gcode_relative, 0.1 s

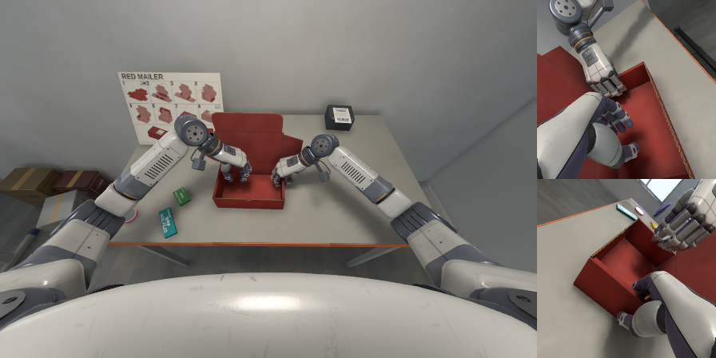R 499 -61 815, 0 6 -100, -7 100 6, 6, tips 16 43 123, 21 65 125, 5 63 124, -12 62 121, -27 64 109. L 473 111 891, -8 8 -99, -17 98 10, 24, tips 15 -28 125, 21 -66 126, 4 -67 125, -13 -67 122, -28 -69 109. Base. Head 0 56. Camera 121 0 1406, 56 0 -83, 0 -100 0

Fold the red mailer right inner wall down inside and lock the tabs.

T1 G91 G1 X-1.3 Y1.2 Z2.6 A-1.1 B-0.3 C-1.5 S11.6
T1 M100 (thumb) 0.0 -2.7 0.3
T1 M100 (index) 0.7 2.4 0.4
T1 M100 (middle) -0.1 2.3 0.3
T1 M100 (ring) 0.0 2.3 0.4
T1 M100 (little) 0.0 3.0 0.0
